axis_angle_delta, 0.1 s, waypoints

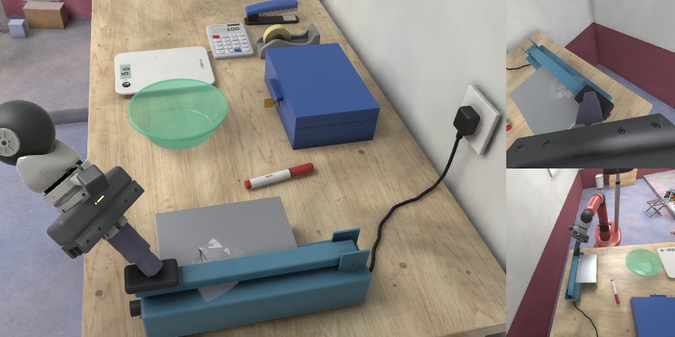R 602 -188 905, 56 -45 -70, -63 -78 0, 0. Camera 639 -589 1443, 17 70 -69, 98 -21 2

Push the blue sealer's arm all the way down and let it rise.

position: 0.9 -0.2 5.0; rotation: 0.52 0.84 -0.14 0.7
